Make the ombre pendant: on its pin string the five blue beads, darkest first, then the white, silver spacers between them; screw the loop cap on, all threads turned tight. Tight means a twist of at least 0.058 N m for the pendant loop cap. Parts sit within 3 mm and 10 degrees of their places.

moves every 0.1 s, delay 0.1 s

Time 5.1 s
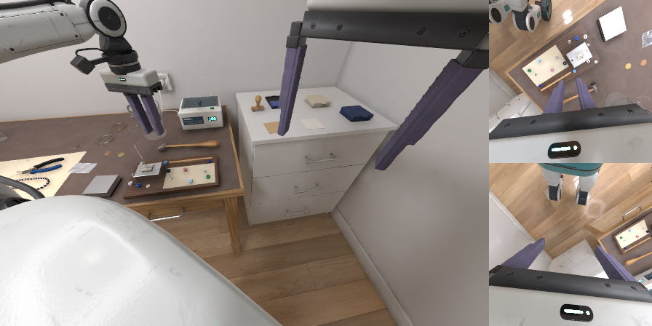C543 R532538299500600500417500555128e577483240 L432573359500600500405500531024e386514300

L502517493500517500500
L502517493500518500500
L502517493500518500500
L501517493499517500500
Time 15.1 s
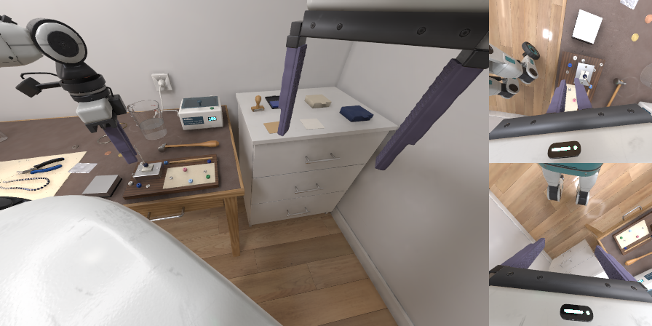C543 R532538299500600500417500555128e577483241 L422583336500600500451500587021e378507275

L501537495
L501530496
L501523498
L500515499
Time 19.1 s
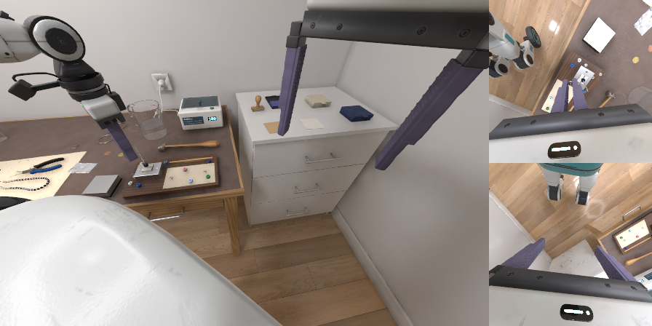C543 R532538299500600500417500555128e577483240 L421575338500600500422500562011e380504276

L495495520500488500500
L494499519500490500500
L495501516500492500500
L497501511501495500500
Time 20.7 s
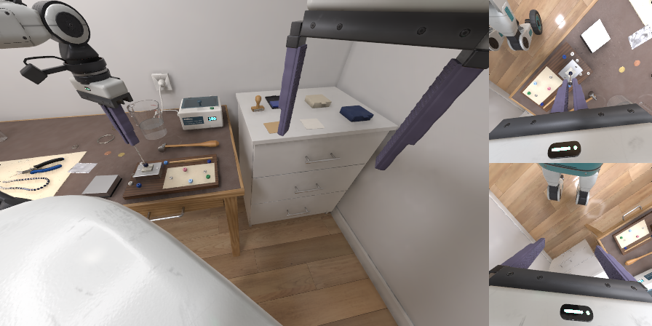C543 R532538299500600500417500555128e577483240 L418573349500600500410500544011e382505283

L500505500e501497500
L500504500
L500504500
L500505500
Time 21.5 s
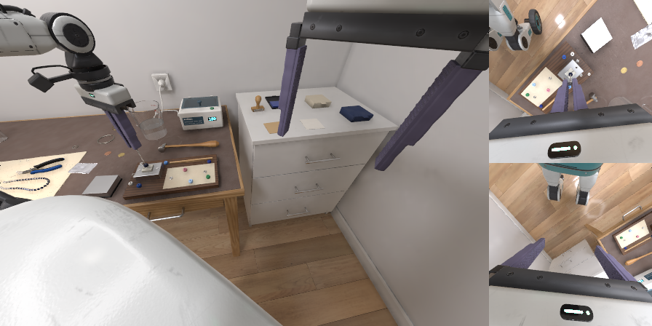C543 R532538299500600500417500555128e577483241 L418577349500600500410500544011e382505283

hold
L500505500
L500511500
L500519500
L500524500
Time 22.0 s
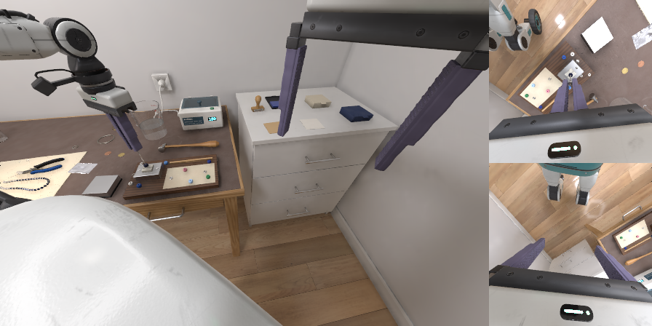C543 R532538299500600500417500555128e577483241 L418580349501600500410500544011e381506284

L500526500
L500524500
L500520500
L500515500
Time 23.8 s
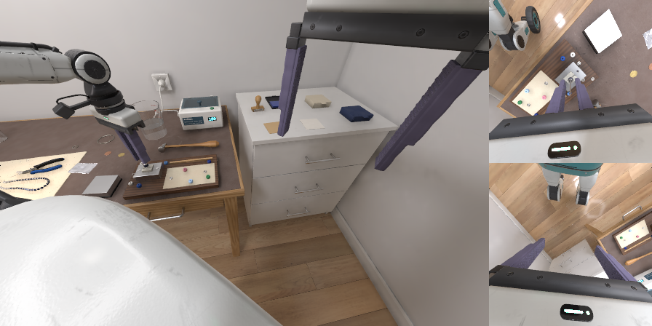C543 R532538299500600500417500555128e577483240 L418586349501600500410500544024e381507284

L502464500500499500500
L509473502500497500500
L518483505499494500500
L530496509499491500500e510501524
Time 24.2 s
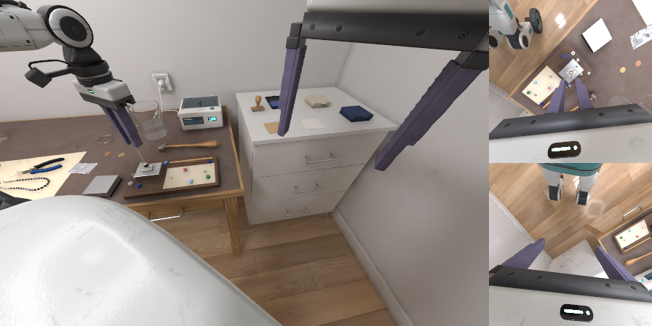C543 R532538299500600500417500555128e577483241 L421572350500600501409500541024e383505286

L540507512500487500500e514502531
L544517512500485500500e516504533
L544524512500485500500e519501532
L543527512501485499500e524495530
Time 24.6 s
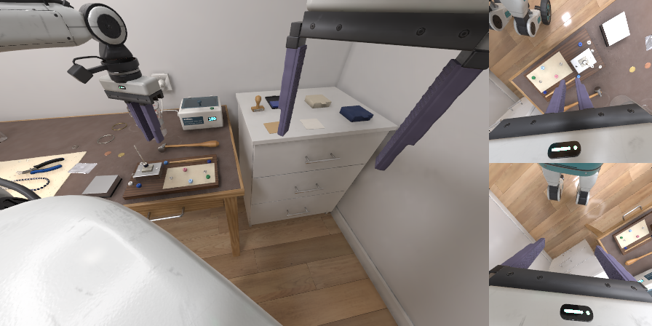C543 R532538299500600500417500555128e577483240 L438576354499600500402499522024e390506300

L542527513501485499500e529489528
L541526512501485499500
L539525511501486499500
L535522510501488499500
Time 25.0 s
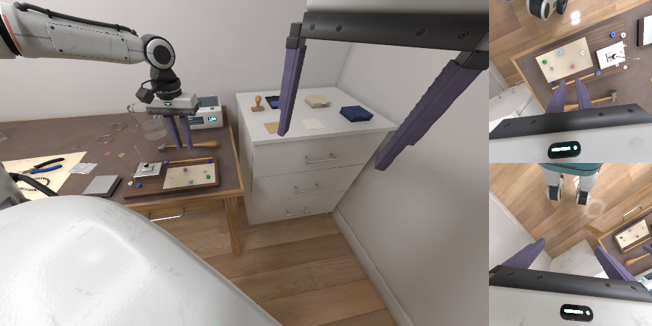C543 R532538299500600500417500556128e577483241 L456588359499600500400499499024e405500312

L529519508501490498500
L521517506501493498500
L513515505501495499500
L507511503
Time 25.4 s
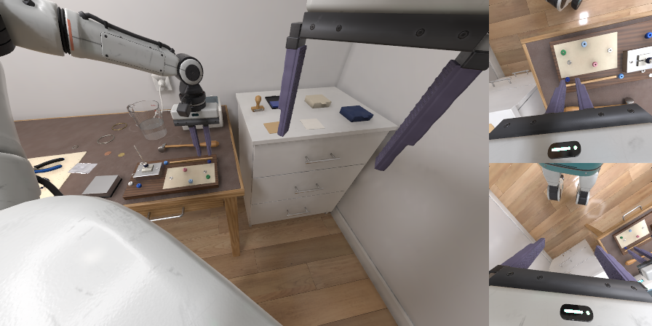C543 R532538299500600500417500555128e577483240 L467597362499600500401499486024e415500319

L503507502
hold
L500501500
hold
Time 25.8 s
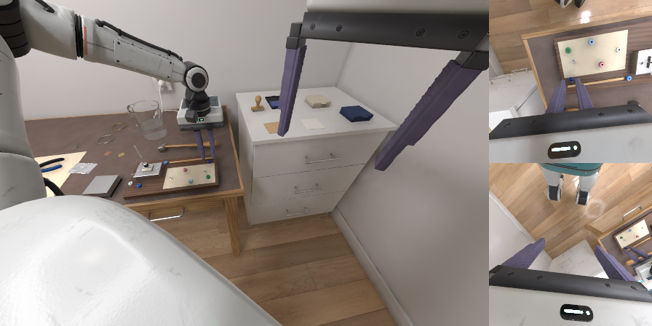C543 R532538299500600500417500555128e577483241 L469599363500600500401500484024e416500319

hold
hold
L499505500
L499511500
L499514499
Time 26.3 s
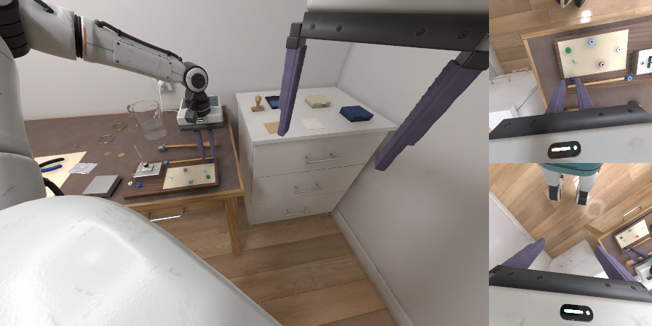C543 R532538299500600500417500555128e577483240 L468601363500600500401500484024e416501320

L499512500
L500509500
L500506500
hold
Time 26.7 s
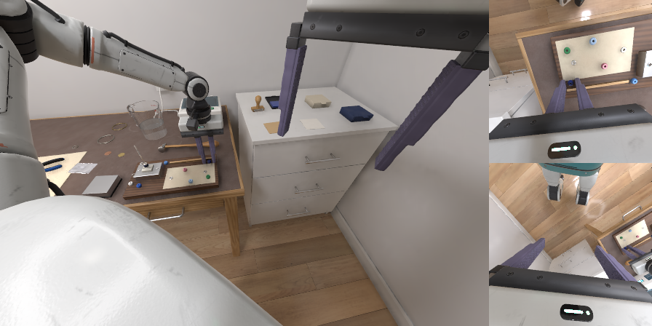C543 R532538299500600500417500555128e577483240 L468606363500600500401500484024e417502321

hold
L500500500500500500484
hold
hold
hold
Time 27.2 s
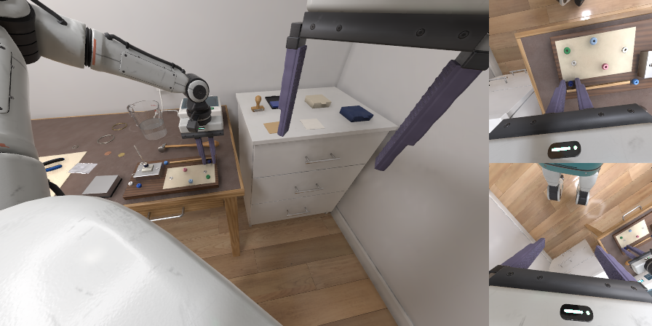C543 R532538299500600500417500555128e577483240 L468606363500600500401500484014e417502321

hold
L501499499
L501497497
L501498494
L501500492500499500510
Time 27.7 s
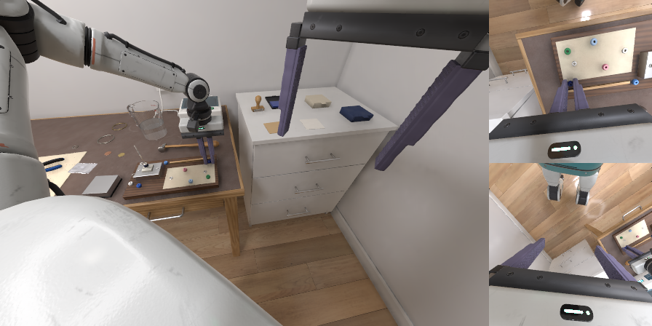C543 R532538299500600500417500555128e577483240 L469605362500600500401500484014e417502321

L501500495500500500507
hold
hold
hold
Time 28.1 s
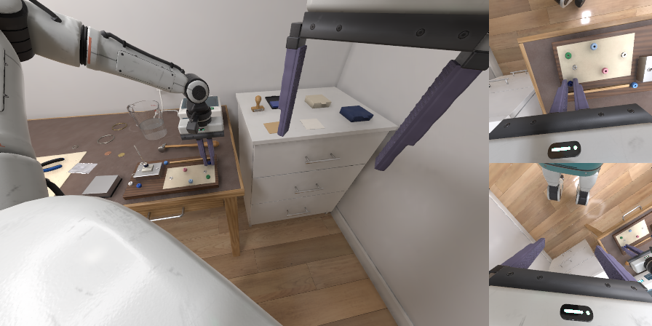C543 R532538299500600500417500555128e577483241 L469605360500600500401500484024e416501320

hold
hold
L500501499
hold
L500501499
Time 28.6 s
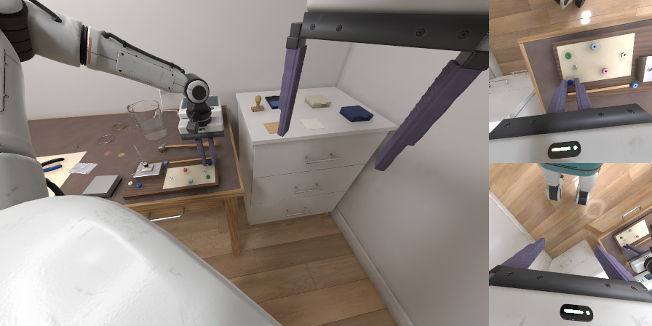C543 R532538299500600500417500555128e577483241 L469605360500600500401500484021e416501320

hold
hold
hold
L500500500500500500488
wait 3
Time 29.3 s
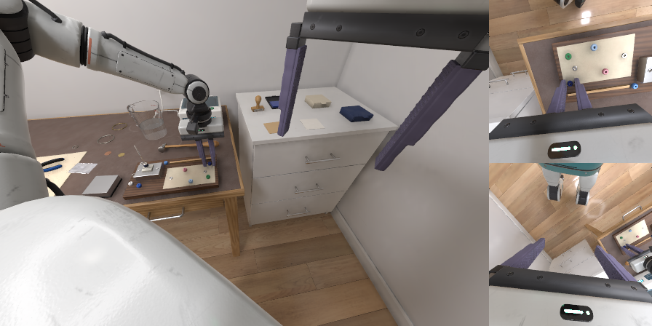C543 R532538299500600500417500555128e577483240 L469606360500600500401500484014e416501320

hold
hold
L500500500500500500495
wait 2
L500494500
L499487500
L496478499
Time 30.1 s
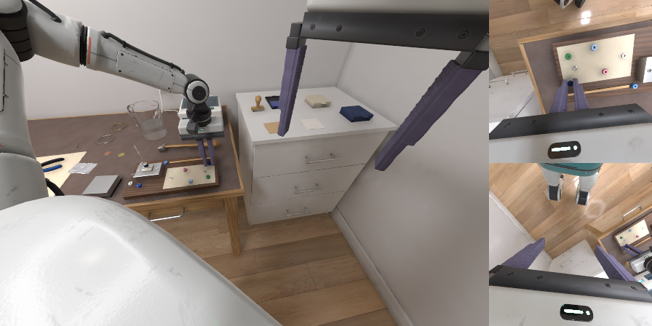C543 R532538299500600500417500555128e577483240 L469604360500600500401500484014e415501319

L491471498500499500500
L479469496500498500500
L466472493e469500476
L460474491499498501500
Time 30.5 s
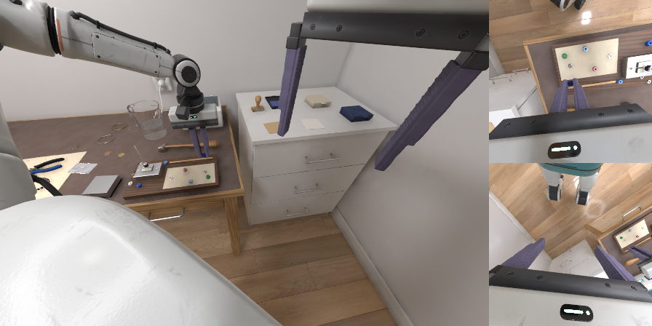C543 R532538299500600500417500556128e577483240 L462592358501600501402501483014e405499311

L458474491499498501500
L458474491499498501500
L458475491499498501500
L458476491500498502500e482497471
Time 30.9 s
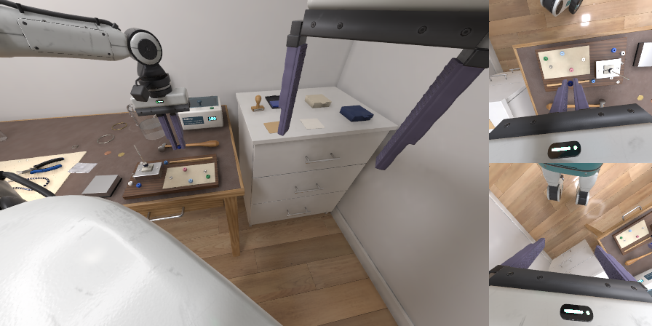C543 R532538299500600500417500555128e577483240 L444580354502600501402502480014e390504299

L459478491500498502500e487492471
L462484492499498502500e490493474
L465493493499498501500e492495478
L471498494499498501500
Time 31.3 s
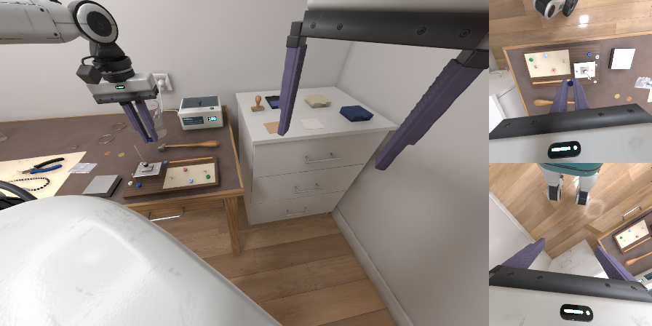C543 R532538299500600500417500555128e577483241 L427572351501600501403501477014e385501287

L478500495
L485501497500499501500
L491501499
L496500499
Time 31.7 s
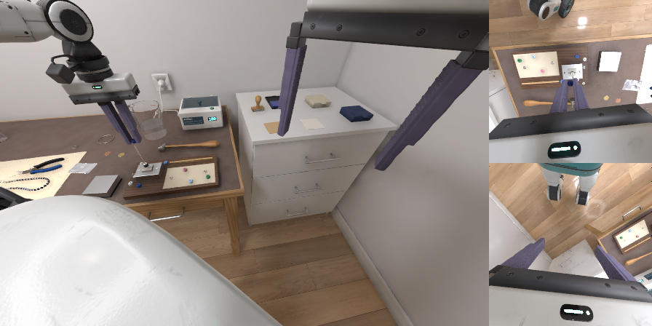C543 R532538299500600500417500555128e577483241 L419572349500600500403500475014e384501282

hold
L500500500
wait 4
L500501500
L500503501
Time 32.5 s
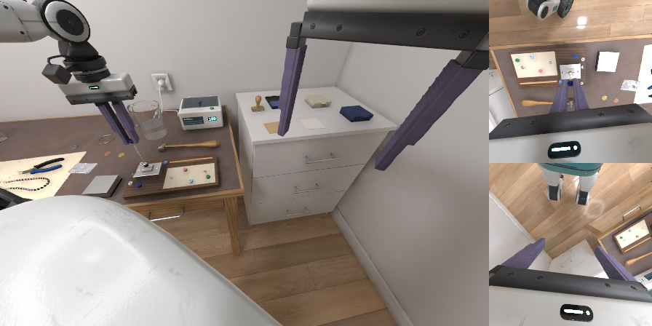C543 R532538299500600500417500555128e577483240 L418572349500600500403500475014e384501282

L500504501
L500504501
L500504500
L500505500
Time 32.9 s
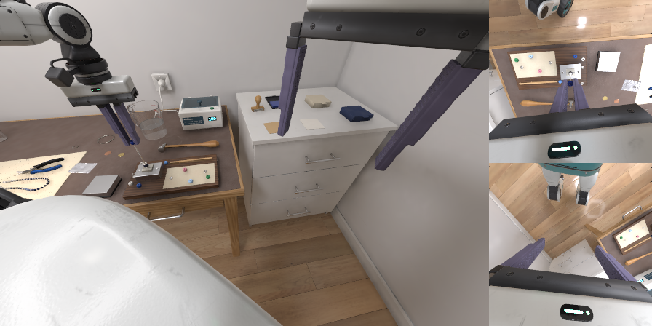C543 R532538299500600500417500555128e577483240 L418574349500600500403500475014e383501283

L500505500
L500505500
L500504500
hold
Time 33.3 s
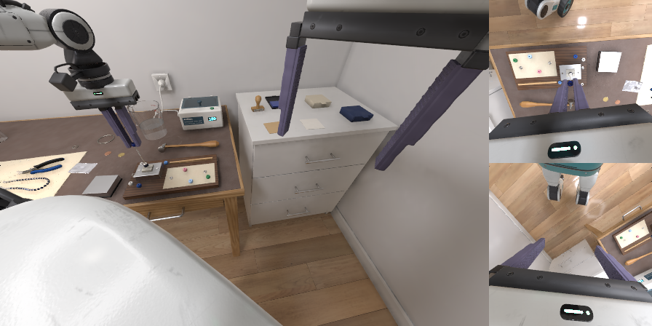C543 R532538299500600500417500555128e577483241 L418576349500600500403500475014e383502283

hold
hold
L500507500
L500515500
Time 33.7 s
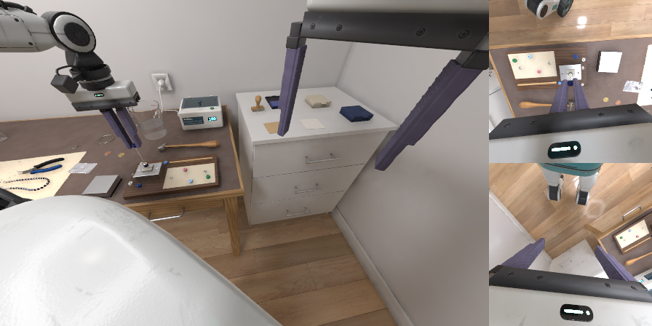C543 R532538299500600500417500555128e577483241 L418577349500600500403500475014e383502283

L500524500
L500530500
L500528500
L500522500
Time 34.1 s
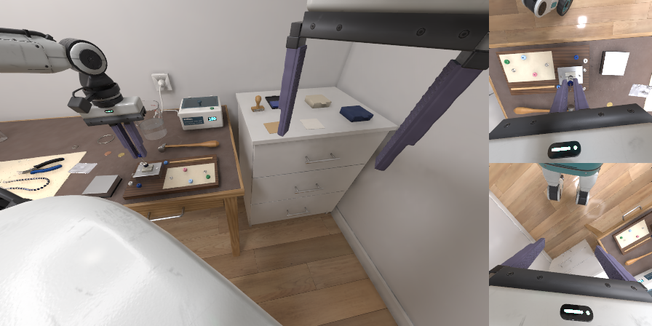C543 R532538299500600500417500555128e577483240 L418589349500600500403500475014e383505285

L500514500
L500509500500500500510
L500504500500500500507
L500501500
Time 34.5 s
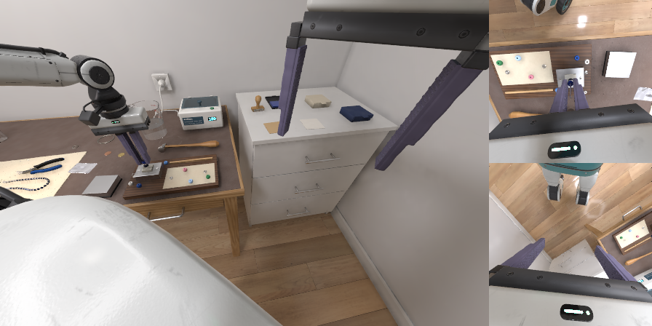C543 R532538299500600500417500555128e577483240 L418594349500600500403500475014e382506286

hold
hold
hold
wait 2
L500494500
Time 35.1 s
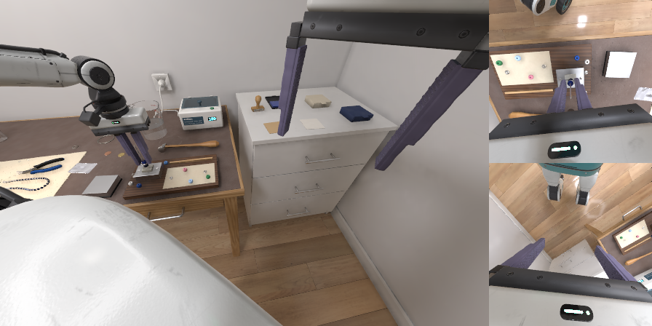C543 R532538299500600500417500555128e577483240 L418593349500600500403500475021e382506286

L500485500
L500473500
L500464500
L500462500
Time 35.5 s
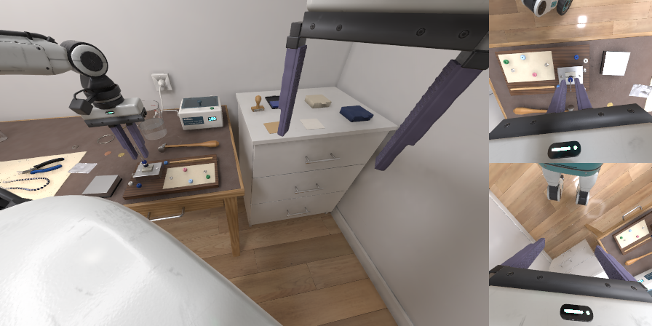C543 R532538299500600500417500555128e577483240 L418582349500600500403500475021e383503284

L499466502
L491477509
L483489515500499500500
L478504519500497500500
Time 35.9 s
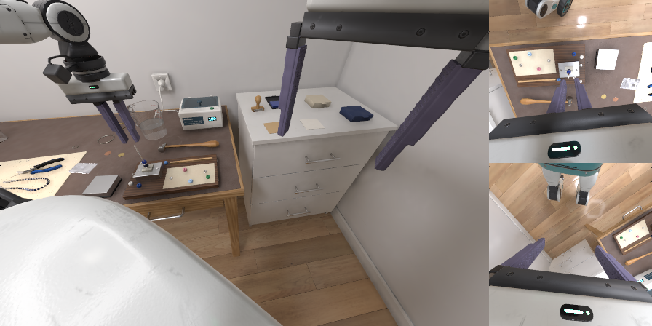C543 R532538299500600500417500555128e577483241 L414572353500600501403500475021e383503284

L478518519500497500500
L483533515500497500500e500509511
L488541510500497501500
L492540507500497501500
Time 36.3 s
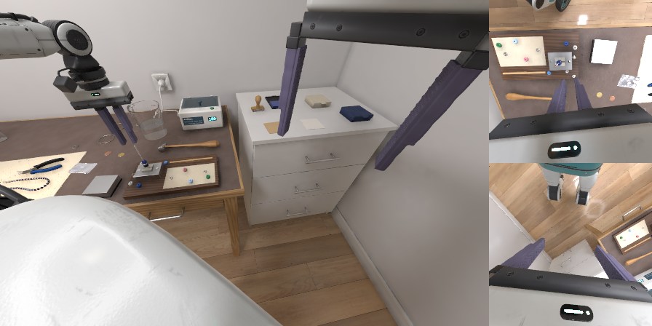C543 R532538299500600500417500555128e578483240 L407584359500600500405500470021e383507289

L494534506501497500500
L496527504
L497521502
L498514501
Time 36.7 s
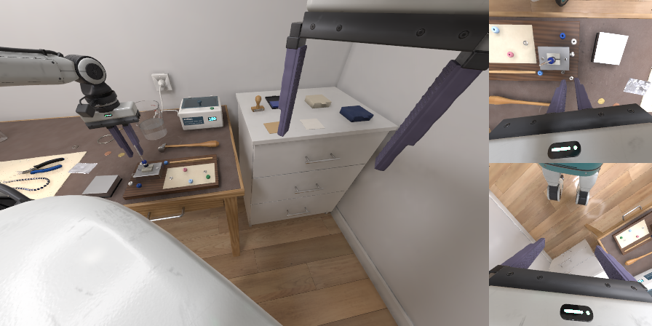C543 R532538299500600500417500555128e578483240 L405597361500600500405500468021e383511291

L500508501
L500504500
hold
hold
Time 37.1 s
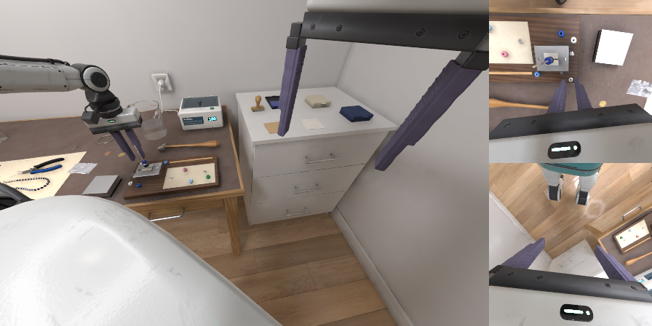C543 R532538299500600500417500555128e578483240 L404600361500600500405500468021e383512292

hold
hold
L500505500
L500511501
L500515501
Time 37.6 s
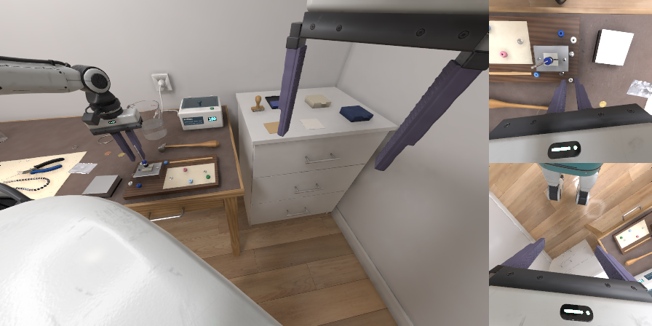C543 R532538299500600500417500555128e577483241 L404602361500600500405500468021e382513293

L500514500500499500500
L500510499
L500506500
hold
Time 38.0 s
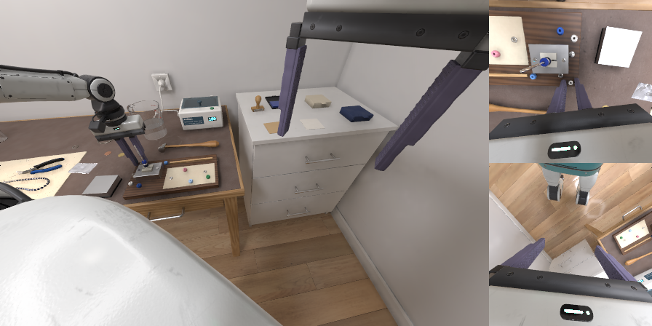C543 R532538299500600500417500555128e577483240 L404606361500600500406500467021e383514294

hold
L500500500500500500486
hold
hold
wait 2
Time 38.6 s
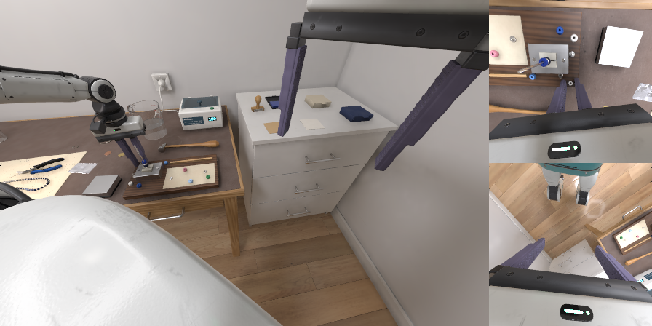C543 R532538299500600500417500555128e577483240 L404607361500600500406500467011e383514294

hold
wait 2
L500494500
L500487500
L501475499
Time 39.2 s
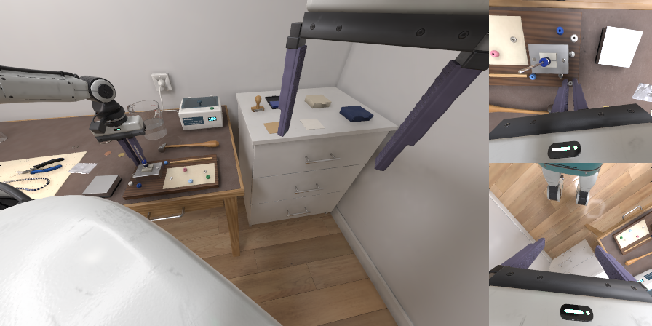C543 R532538299500600500417500555128e577483240 L404606361500600500406500467011e383514293

L502464499500499500500
L504457496500497500500
L508454493499496500500
L509455492499496500500
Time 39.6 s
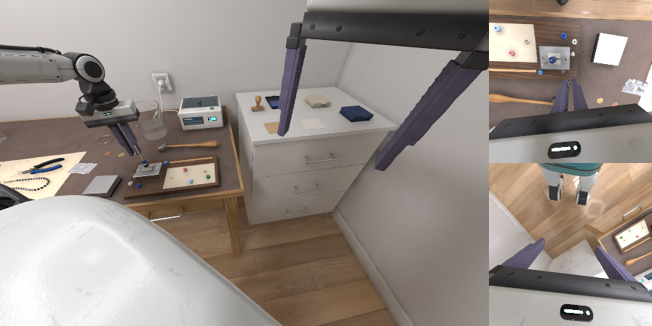C543 R532538299500600500417500555128e577483241 L406588360500600501407500464011e383508289

L511460491499496500500e504484491
L515471487500496500500
L519483483500496500500
L518493483500496499500
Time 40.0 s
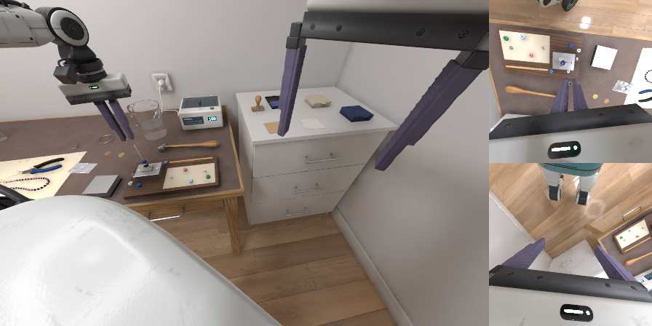C543 R532538299500600500417500555128e577483241 L412573355499600501409500458011e384501284

L515500486
L511502490499499500500
L507501494499499500500
hold
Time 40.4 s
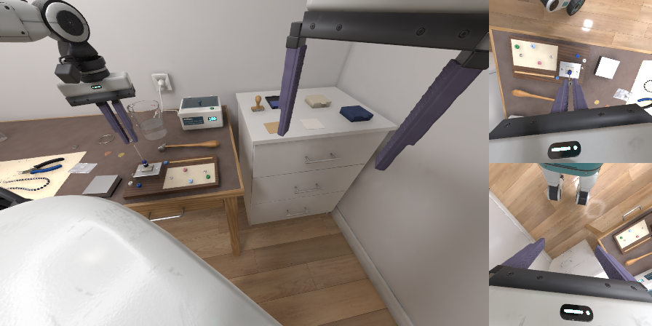C543 R532538299500600500417500555128e577483241 L418572350499600500410500455011e384500282

hold
hold
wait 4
L501501500
L501502500
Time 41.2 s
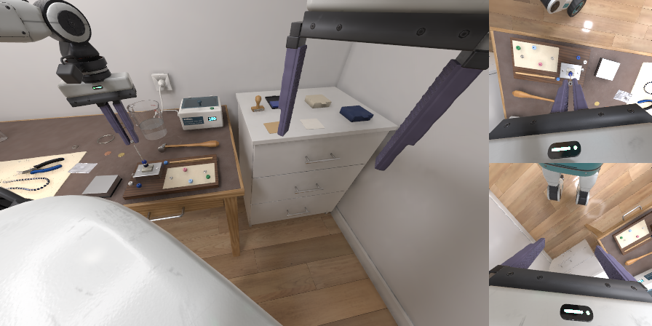C543 R532538299500600500417500555128e577483240 L418572349500600500411500455011e384500282

L500504500
L500505500
L500505500
L500505500
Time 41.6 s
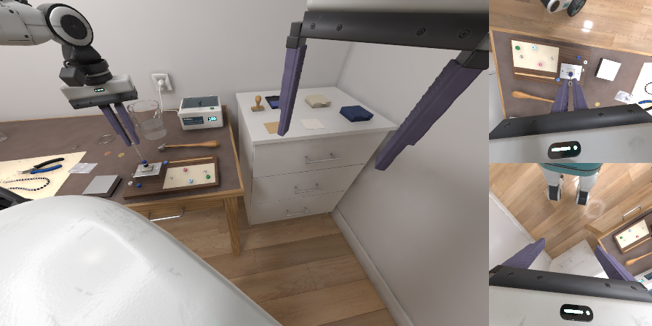C543 R532538299500600500417500555128e577483240 L418574349500600500411500455011e384500283

L501505500
L501504500
L500500500
hold
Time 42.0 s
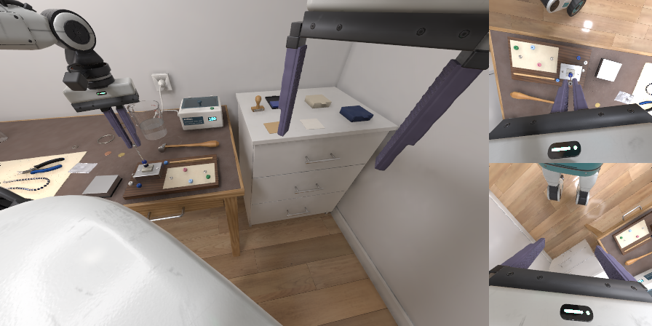C543 R532538299500600500417500556128e577483241 L418575349500600500411500455011e384501283

hold
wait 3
L500494500
L500490500
L500492500
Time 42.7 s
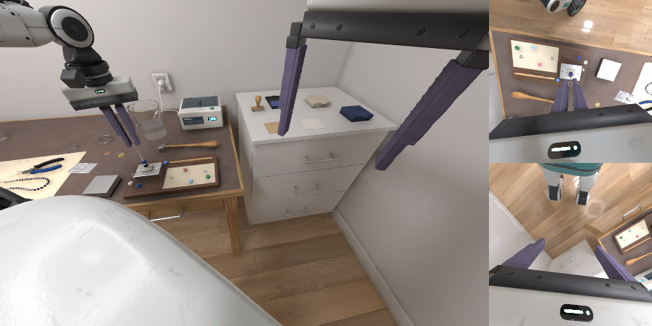C543 R532538299500600500417500555128e577483240 L418573349500600500411500455011e384500282

hold
L500500500
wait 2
L500501500
L500502500
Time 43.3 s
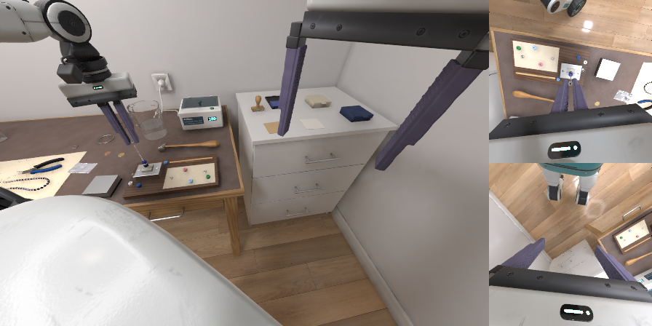C543 R532538299500600500417500555128e577483240 L418573349500600500411500455011e384500282

L500504500
L500505500
L500505500
L500504500
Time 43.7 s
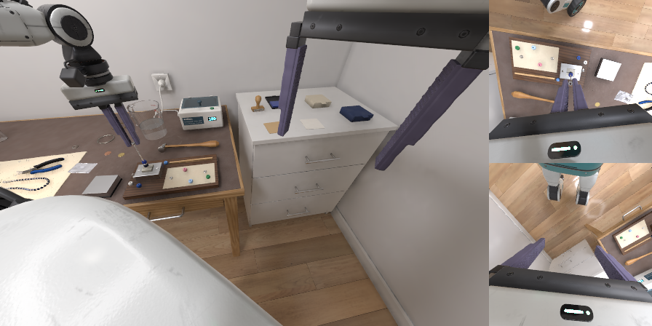C543 R532538299500600500417500555128e577483240 L418574349500600500411500455011e384501283

L500504500
L501505500
L501504500
L500500500
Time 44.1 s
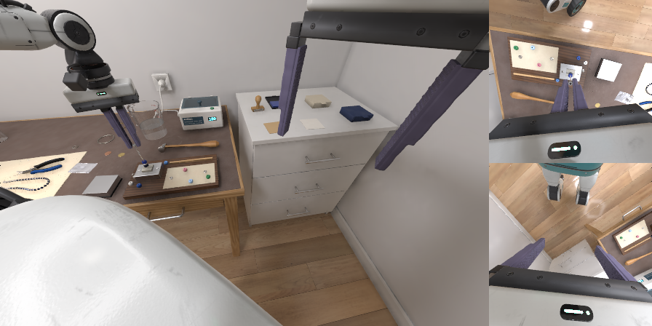C543 R532538299500600500417500555128e577483241 L418576349500600500411500455011e384501283

hold
hold
hold
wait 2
L501494501
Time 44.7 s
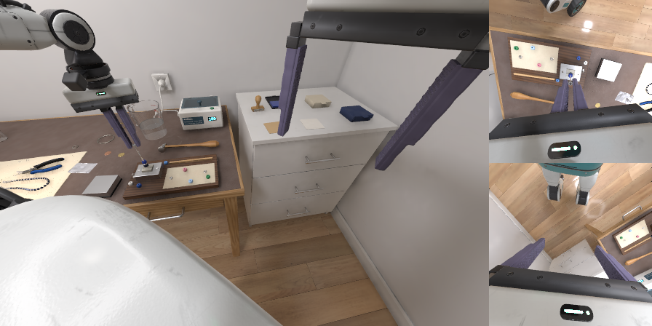C543 R532538299500600500417500555128e577483240 L418576349500600500411500455011e384501283

L501489500
L500492500
L500497500
L500500500
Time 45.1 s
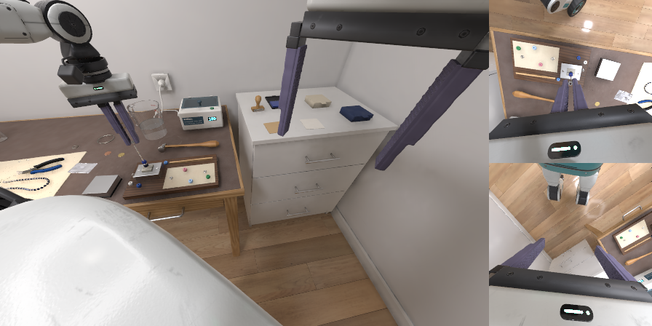C543 R532538299500600500417500555128e577483240 L418572349500600500411500455011e384500282

hold
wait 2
L500501500
L500503500
L500505500
